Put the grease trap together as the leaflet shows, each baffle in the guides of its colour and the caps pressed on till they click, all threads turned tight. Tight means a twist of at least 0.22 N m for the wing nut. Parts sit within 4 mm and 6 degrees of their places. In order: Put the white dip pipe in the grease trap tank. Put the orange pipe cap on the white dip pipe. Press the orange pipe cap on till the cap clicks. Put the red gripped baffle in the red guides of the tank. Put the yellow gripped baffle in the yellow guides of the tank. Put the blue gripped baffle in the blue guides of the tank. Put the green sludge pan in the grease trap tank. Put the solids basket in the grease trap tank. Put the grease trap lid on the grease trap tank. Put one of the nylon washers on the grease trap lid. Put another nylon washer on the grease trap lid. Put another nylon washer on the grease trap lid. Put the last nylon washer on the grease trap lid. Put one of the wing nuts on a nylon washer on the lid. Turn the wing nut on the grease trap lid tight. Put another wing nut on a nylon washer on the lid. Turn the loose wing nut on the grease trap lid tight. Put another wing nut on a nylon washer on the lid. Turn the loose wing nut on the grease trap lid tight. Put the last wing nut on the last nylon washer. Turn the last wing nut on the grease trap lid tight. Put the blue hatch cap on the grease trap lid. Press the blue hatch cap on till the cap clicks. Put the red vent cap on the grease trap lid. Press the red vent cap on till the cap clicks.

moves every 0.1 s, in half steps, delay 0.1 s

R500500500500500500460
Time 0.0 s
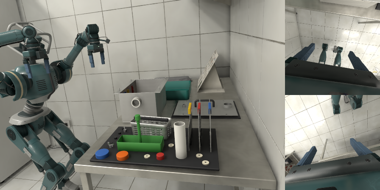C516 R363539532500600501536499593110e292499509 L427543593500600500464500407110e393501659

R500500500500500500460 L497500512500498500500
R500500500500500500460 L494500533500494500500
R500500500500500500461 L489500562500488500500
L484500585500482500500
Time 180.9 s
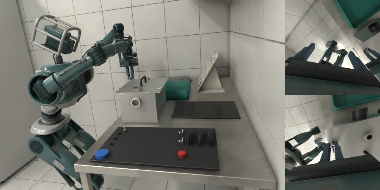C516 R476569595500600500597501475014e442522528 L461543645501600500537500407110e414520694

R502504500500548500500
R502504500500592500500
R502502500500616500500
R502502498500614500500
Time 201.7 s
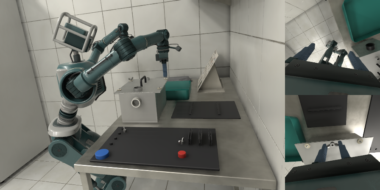C516 R527561557499600499490499401037e481515498 L468543659501600500560500420110e409520695

R492508600500486500500
R495510573500490500500
R497510543502494500500
R498508520502496500500
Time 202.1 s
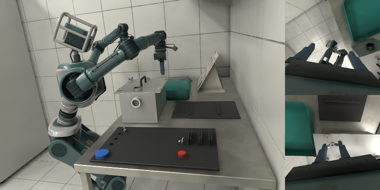C516 R526563578499600499500499400037e483517517 L468543659501600500560500420110e409520695

hold
hold
hold
hold
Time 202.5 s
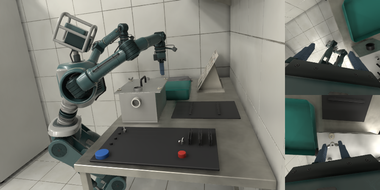C516 R525564581499600500502500400037e484518519 L468543659501600500560500420110e409520695

hold
R516506500
R530510498
R524512499
R510510499
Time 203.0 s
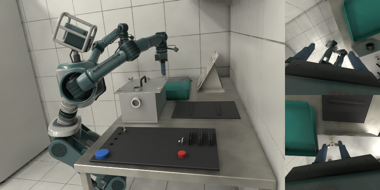C516 R528565580499600500502500400037e484519521 L467543659501600500560500420110e409520695

R500508500
R500506500
R500506500
R500506500e498494500
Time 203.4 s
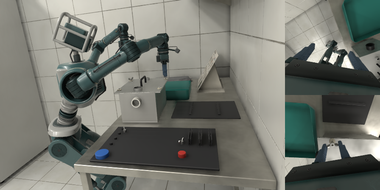C516 R529567580499600500502500400037e485520521 L468543659501600500560500420110e409520695

R500506500
R500506500
R500510500
R500508500
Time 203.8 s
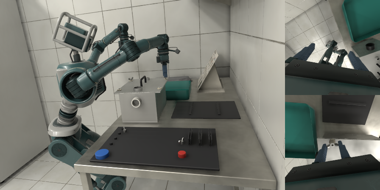C516 R529568580499600500502500400037e485520521 L468543659501600500560500420110e409520695

hold
R498508500500508500500
R498506500500548500500
R498506500500592500500
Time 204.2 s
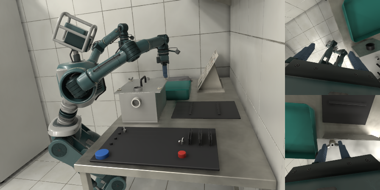C516 R530568580500600500497500400037e484519520 L467543659501600500560500420110e409520695

R498506500500618502500
R498504500500616502500
R498504500500576502500
hold
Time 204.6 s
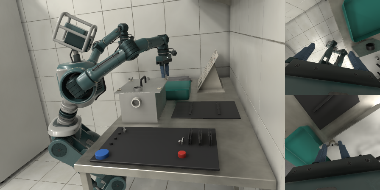C516 R530568581500600500428500430037e483517521 L468543659500600500560500420110e409520695

hold
hold
R498504500498502500510
R498504500498502500507
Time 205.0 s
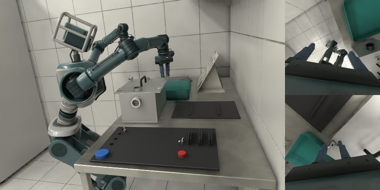C516 R530568581500600500425500434037e483517521 L468543659501600500560500420110e409520695

R500502500500500500500
hold
R507496491
R519492476
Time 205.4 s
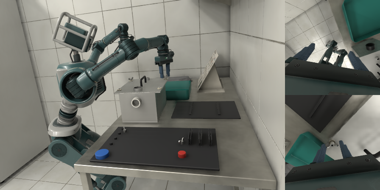C516 R529569581500600500425500434044e483517521 L468543659501600500560500420110e409520695

R523490473
R514496484
R517498506
R533500522
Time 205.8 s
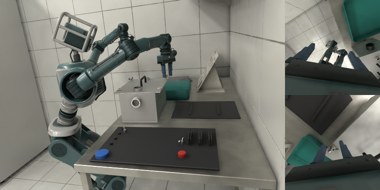C516 R533567576499600500424500434044e484518520 L468543659501600500560500420110e409520695

R529502525500494500500
R501502510500482500500
R474500503500474500500
R461498513500470500500
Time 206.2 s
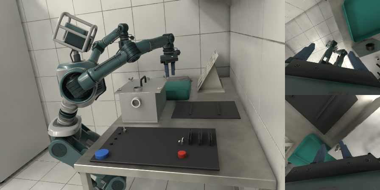C516 R536567580499600500430499429044e484520525 L468543659500600500560500420110e409520695

R459500529500470500500
R463500541500470500500
R469500546500470500500
R485500542500470500500
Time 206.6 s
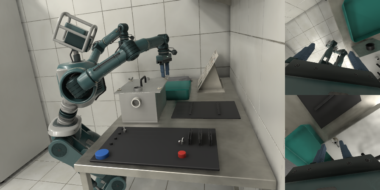C516 R529567585500600500445499417044e483519526 L468543659500600500560500420110e409520695

R504500532500470502500
R519500522500470500500
R531502506500470500500
R537502492502470500500
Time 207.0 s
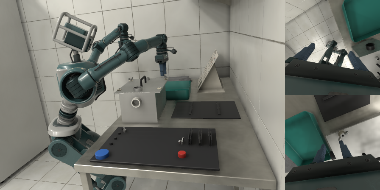C516 R529567592499600499464499407044e483521533 L467543659501600500560500420110e409520695

R536502480502470500500
R531502470500470498500
R516500468500470498500
R496498468500470500500
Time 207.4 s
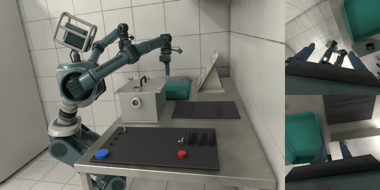C516 R535568588499600500485500401043e483525535 L468543659501600500560500420110e409520695

R479498472500470500500
R461500480500470500500
R449500492500470500500e496474452
R442500503498470500500
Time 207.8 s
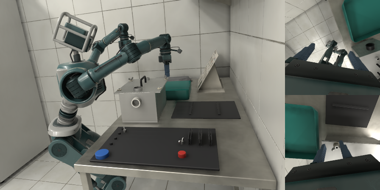C516 R531568583500600500510500400043e485520523 L468543659500600500560500420110e409520695

R447500512498470500500
R460500521500470502500
R479500527500472502500
R498500531500470502500
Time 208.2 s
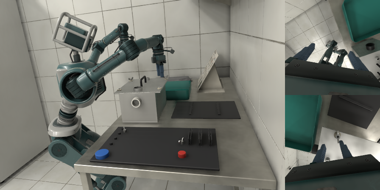C516 R522568586500600500531500405044e484518522 L468543659500600500560500420110e409520695

R517500528500470500500
R533502520500470500500
R539502509500470500500
R540502499500470500500
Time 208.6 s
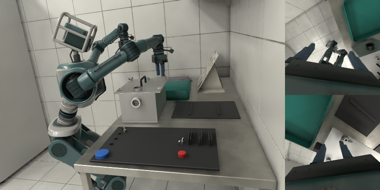C516 R525568590499600499551500414044e484522530 L467543659501600500560500420110e409520695

R531500492500476500500
R515500494
hold
hold
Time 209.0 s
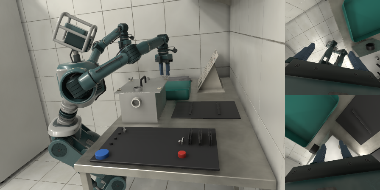C516 R530568590499600499562500421043e484524532 L467543659501600500560500420110e409520695

hold
hold
R504500485500488500500
R503500471500476500500
R491500459500470500500
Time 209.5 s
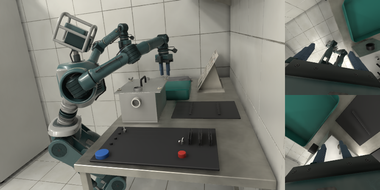C516 R530568588499600499566500425043e484524531 L467543659501600500560500420110e409520695

R477500456500470500500
R461500460500470500500
R454500467500470500500
R453500481500468500500
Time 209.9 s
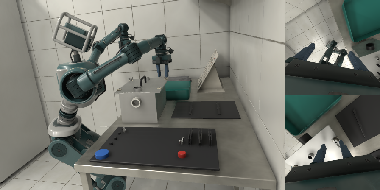C516 R524568579500600500582500443044e486521515 L468543659500600500560500420110e409520695

R462500499500470502500
R474500515500470502500
R487500528500470502500
R502500536500470500500
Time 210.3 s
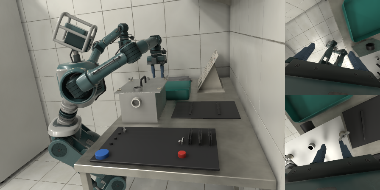C516 R518568580500600500591500460044e486521513 L468543659500600500560500420110e409520695

R517500538500470500500
R526500531500470500500
R533502520500470500500
R532502500500470500500
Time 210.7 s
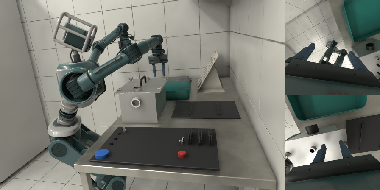C516 R522568587499600500598501480043e486523521 L467543659501600500560500420110e409520695

R530500482500470500500
R522500465500470500500
R512500452500470498500
R499500444500470498500
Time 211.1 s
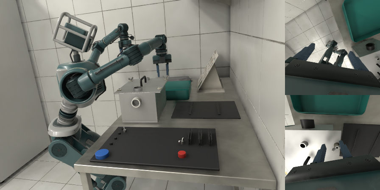C516 R527568582499600500600501505044e487525519 L467543659501600500560500420110e409520695

R489500443500472500500e500492436
R478500454500470500500e497490444
R473500473500470500500
R471500493498470500500
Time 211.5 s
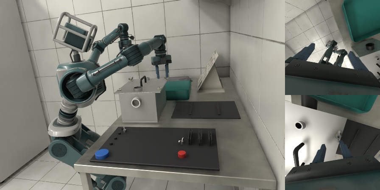C516 R524568573500600500596500526044e487523508 L468543659500600500560500420110e409520695

R473498511498470502500
R477500529500470502500
R485500540500470500500
R497502543500470500500
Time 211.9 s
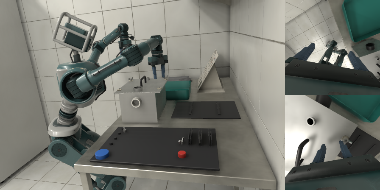C516 R519568577500600500589500546044e487524510 L468543659500600500560500420110e409520695

R508500537500470500500
R525502521500470502500
R533500506500470500500
R539502487500470500500
